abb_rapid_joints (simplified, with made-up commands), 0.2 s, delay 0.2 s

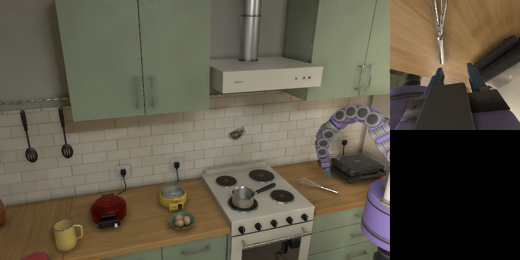R joints -37 14 15 25 -58 19 5, 474 95 128, 0 -42 -91, 83 -51 23, 58. Torso joints 212. Base. Camera -1056 1436 1129, 90 -24 -35, -26 -97 -1
MoveAbsJ [-36.7,14.5,15.4,25.4,-58.2,19.0,4.8], v10, fine, tool0;
g_MoveTo 58.0;
Set_torso [211.7];
Set_base [0.0,0.0,0.0];

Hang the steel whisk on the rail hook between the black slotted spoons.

MoveAbsJ [-37.0,16.2,22.7,24.2,-56.6,16.2,6.1], v150, fine, tool0;
g_MoveTo 55.0;
